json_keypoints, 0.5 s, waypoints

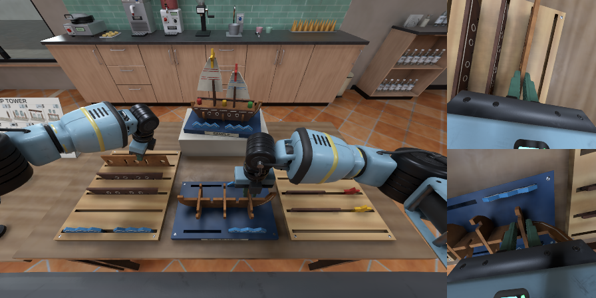R 423 -89 64, -1 0 -100, 0 -100 0, 20. L 586 341 64, 0 41 -91, 100 -1 0, 7. Base. Head 0 47. Camera 178 0 546, 68 0 -73, 0 -100 0
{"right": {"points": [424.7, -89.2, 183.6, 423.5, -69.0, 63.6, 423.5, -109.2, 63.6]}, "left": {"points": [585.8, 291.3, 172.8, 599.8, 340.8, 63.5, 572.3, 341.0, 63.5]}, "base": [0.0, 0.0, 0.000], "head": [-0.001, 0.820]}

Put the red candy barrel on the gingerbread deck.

{"right": {"points": [446.1, -122.5, 209.6, 449.1, -95.4, 89.7, 441.0, -148.9, 89.6]}, "left": {"points": [557.5, 290.7, 233.0, 588.3, 329.7, 123.3, 570.3, 338.7, 123.3]}, "base": [-0.1, 0.2, 0.000]}
